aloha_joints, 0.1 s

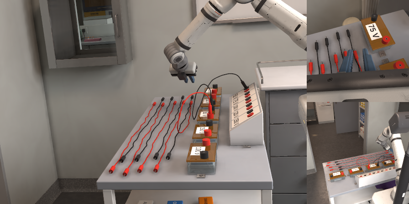R joints 8 44 90 -56 64 -54, 621 -248 125, -14 -74 -66, -98 18 0, 21. Torso joints 518. Camera 351 1624 516, 22 -94 -25, -97 -21 -9
[0.141, 0.765, 1.568, -0.978, 1.125, -0.935, 0.19, 0.518]

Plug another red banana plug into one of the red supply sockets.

[0.136, 0.832, 1.628, -1.186, 1.057, -0.812, 0.19, 0.518]
